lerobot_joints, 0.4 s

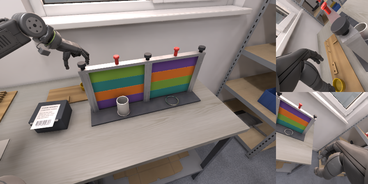R joints 145 67 -109 117 99 -81 41, 443 -257 324, 0 0 -100, 99 15 0, 21, tips 13 22 104, 20 56 105, 6 57 106, -8 34 55, -18 33 50. L joints 128 79 -115 91 104 -64 -30, 523 444 208, 12 16 -98, -81 59 0, 69, tips 13 2 105, 20 -80 105, 5 -80 105, -8 -34 56, -18 -33 50. Torso joints 571. Base. Head 20 41. Camera 132 29 499, 71 25 -66, 34 -94 0
{"right_j1.pos": 144.9, "right_j2.pos": 67.4, "right_j3.pos": -109.5, "right_j4.pos": 117.1, "right_j5.pos": 98.5, "right_j6.pos": -80.6, "right_j7.pos": 41.0, "right_grip.pos": 27, "right_thumb_x.pos": 13.1, "right_thumb_y.pos": 22.2, "right_thumb_z.pos": 104.0, "right_index_x.pos": 19.8, "right_index_y.pos": 55.7, "right_index_z.pos": 104.9, "right_middle_x.pos": 5.9, "right_middle_y.pos": 56.7, "right_middle_z.pos": 105.8, "right_ring_x.pos": -8.4, "right_ring_y.pos": 33.7, "right_ring_z.pos": 55.3, "right_little_x.pos": -18.1, "right_little_y.pos": 32.7, "right_little_z.pos": 50.0, "left_j1.pos": 127.8, "left_j2.pos": 79.2, "left_j3.pos": -115.4, "left_j4.pos": 90.9, "left_j5.pos": 103.9, "left_j6.pos": -63.6, "left_j7.pos": -30.0, "left_grip.pos": 86, "left_thumb_x.pos": 12.8, "left_thumb_y.pos": 1.6, "left_thumb_z.pos": 104.7, "left_index_x.pos": 20.2, "left_index_y.pos": -79.8, "left_index_z.pos": 105.1, "left_middle_x.pos": 5.1, "left_middle_y.pos": -80.3, "left_middle_z.pos": 105.0, "left_ring_x.pos": -8.4, "left_ring_y.pos": -34.0, "left_ring_z.pos": 55.7, "left_little_x.pos": -17.9, "left_little_y.pos": -32.6, "left_little_z.pos": 49.8, "t1.pos": 570.8, "forward.pos": 0.0, "left.pos": 0.0, "turn_left.pos": 0.0, "pan.pos": 19.6, "tilt.pos": 41.4}

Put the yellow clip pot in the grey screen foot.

{"right_j1.pos": 144.9, "right_j2.pos": 67.4, "right_j3.pos": -109.5, "right_j4.pos": 117.2, "right_j5.pos": 98.5, "right_j6.pos": -80.6, "right_j7.pos": 41.0, "right_grip.pos": 27, "right_thumb_x.pos": 13.1, "right_thumb_y.pos": 22.2, "right_thumb_z.pos": 104.0, "right_index_x.pos": 19.9, "right_index_y.pos": 55.7, "right_index_z.pos": 104.9, "right_middle_x.pos": 5.9, "right_middle_y.pos": 56.7, "right_middle_z.pos": 105.7, "right_ring_x.pos": -8.4, "right_ring_y.pos": 33.7, "right_ring_z.pos": 55.3, "right_little_x.pos": -17.9, "right_little_y.pos": 32.7, "right_little_z.pos": 50.1, "left_j1.pos": 112.4, "left_j2.pos": 71.1, "left_j3.pos": -119.6, "left_j4.pos": 71.3, "left_j5.pos": 119.4, "left_j6.pos": -50.0, "left_j7.pos": -52.6, "left_grip.pos": 85, "left_thumb_x.pos": 13.0, "left_thumb_y.pos": 1.7, "left_thumb_z.pos": 104.6, "left_index_x.pos": 20.1, "left_index_y.pos": -79.1, "left_index_z.pos": 105.0, "left_middle_x.pos": 5.1, "left_middle_y.pos": -80.4, "left_middle_z.pos": 105.0, "left_ring_x.pos": -8.5, "left_ring_y.pos": -33.9, "left_ring_z.pos": 55.7, "left_little_x.pos": -17.8, "left_little_y.pos": -32.7, "left_little_z.pos": 49.5, "t1.pos": 571.3, "forward.pos": -0.1, "left.pos": 0.1, "turn_left.pos": 0.0, "pan.pos": 19.6, "tilt.pos": 41.4}
